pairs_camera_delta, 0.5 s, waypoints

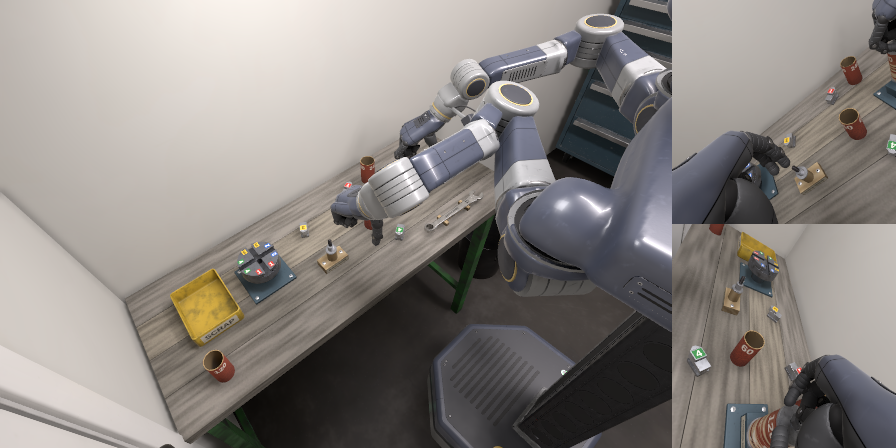R 207 -162 977, 9 64 76, -99 15 -1, 11, tips 17 28 107, 17 66 108, 6 43 75, -10 40 66, -21 39 59. L 55 7 754, 9 64 76, 58 59 -57, 65, tips 15 -7 124, 24 -87 125, 6 -87 125, -9 -40 66, -22 -39 60. Base. Camera 800, -9 -64 -76

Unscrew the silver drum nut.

R: position x=-13 y=-15 z=+15 rotation rx=-0.1 ry=-0.1 rz=-0.1 grip=-1 thumb thumb_x=+0 thumb_y=+0 thumb_z=+0 index index_x=+0 index_y=-1 index_z=+0 middle middle_x=+0 middle_y=+0 middle_z=-1 ring ring_x=+0 ring_y=+0 ring_z=+0 little little_x=+0 little_y=+0 little_z=+0 | L: position x=+0 y=+0 z=+1 grip=-1 thumb thumb_x=+0 thumb_y=+0 thumb_z=+0 index index_x=+0 index_y=+0 index_z=+0 middle middle_x=+0 middle_y=+0 middle_z=+0 ring ring_x=+0 ring_y=+0 ring_z=+0 little little_x=+1 little_y=+0 little_z=+0 | base forward=+0 left=+0 turn_left=+0.0
